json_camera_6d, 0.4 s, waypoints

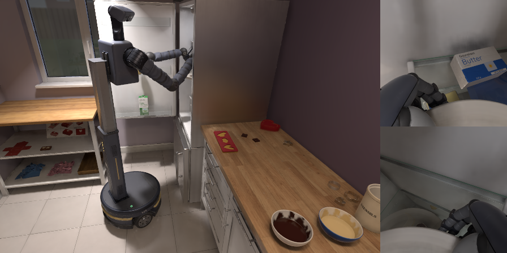R 169 -395 1794, 44 39 81, 38 73 -56, 65, tips 15 -12 123, 21 67 125, 4 67 125, -12 50 118, -25 51 106. L 64 -550 2092, 67 73 16, 16 7 -98, 64, tips 12 12 123, 21 -67 126, 4 -68 125, -12 -50 118, -25 -51 105. Base. Camera 764, 2 -89 -45
{"right": {"position": [0.169, -0.395, 1.794], "rotation": [0.814, -0.555, -0.168, 0.384, 0.733, -0.562], "gripper": 0.065, "thumb": [0.015, -0.012, 0.123], "index": [0.021, 0.067, 0.125], "middle": [0.004, 0.067, 0.125], "ring": [-0.012, 0.050, 0.118], "little": [-0.025, 0.051, 0.106]}, "left": {"position": [0.064, -0.550, 2.092], "rotation": [0.728, -0.682, 0.071, 0.160, 0.068, -0.985], "gripper": 0.064, "thumb": [0.012, 0.012, 0.123], "index": [0.021, -0.067, 0.126], "middle": [0.004, -0.068, 0.125], "ring": [-0.012, -0.050, 0.118], "little": [-0.025, -0.051, 0.105]}, "base": [0.000, 0.000, 0.000]}

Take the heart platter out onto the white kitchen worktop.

{"right": {"position": [0.168, -0.395, 1.794], "rotation": [0.814, -0.556, -0.168, 0.384, 0.733, -0.562], "gripper": 0.064, "thumb": [0.015, -0.012, 0.123], "index": [0.021, 0.067, 0.125], "middle": [0.004, 0.067, 0.125], "ring": [-0.012, 0.050, 0.118], "little": [-0.025, 0.050, 0.105]}, "left": {"position": [0.064, -0.551, 2.093], "rotation": [0.727, -0.683, 0.071, 0.160, 0.068, -0.985], "gripper": 0.031, "thumb": [0.017, -0.013, 0.125], "index": [0.021, -0.050, 0.121], "middle": [0.005, -0.051, 0.120], "ring": [-0.012, -0.050, 0.118], "little": [-0.025, -0.051, 0.105]}, "base": [0.000, 0.000, 0.000]}
